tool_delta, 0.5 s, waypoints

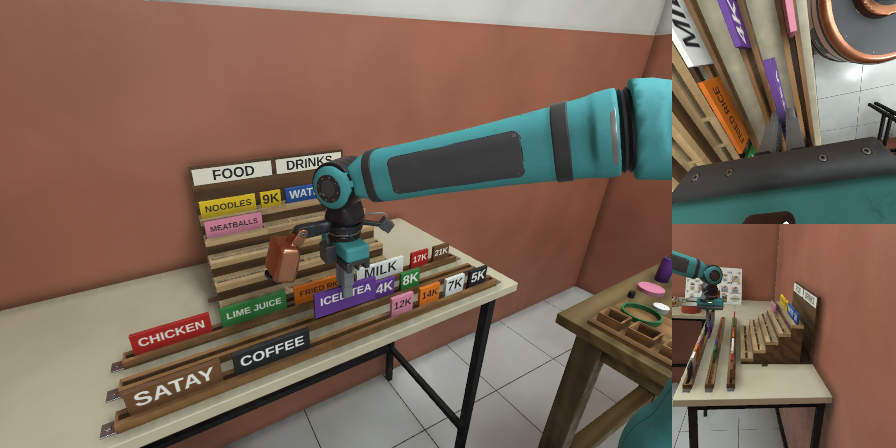R 10 386 553, 1 100 0, 45 -1 -89, 7. Base. Camera 463, -1 40 92, 100 2 0

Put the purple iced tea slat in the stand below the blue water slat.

R549296426501500500493 B500500500
